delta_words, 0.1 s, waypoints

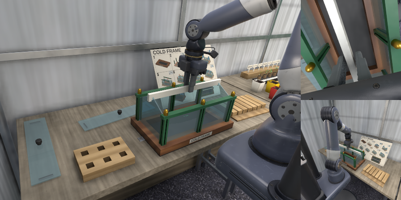R 172 320 744, 0 100 0, 52 0 -85, 20. Base. Camera 504, 3 46 89, 100 -6 0

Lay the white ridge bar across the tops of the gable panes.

R right 0 tipaway 0 open 6 B500500500
